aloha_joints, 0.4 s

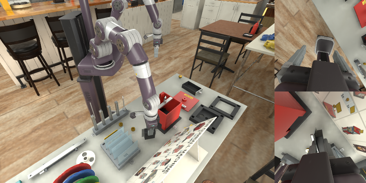R joints 45 42 42 73 1 24 -61, 351 -479 92, 0 0 -100, 27 -96 0, 26. L joints -7 20 14 119 0 26 7, 386 149 259, 0 0 -100, 0 -100 0, 94. Torso joints 772. Base. Camera 337 -954 772, -8 76 -64, 100 8 -2
[-0.116, 0.357, 0.247, 2.075, -0.001, 0.462, 0.116, 1.00, 0.787, 0.729, 0.731, 1.266, 0.009, 0.415, -1.071, 0.27, 0.772, 0.000, 0.000, 0.000]

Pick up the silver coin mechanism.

[-0.116, 0.357, 0.247, 2.075, -0.001, 0.461, 0.116, 1.00, 0.737, 0.339, 0.765, 1.580, 0.010, 0.463, -1.022, 0.00, 0.772, 0.000, 0.000, 0.000]
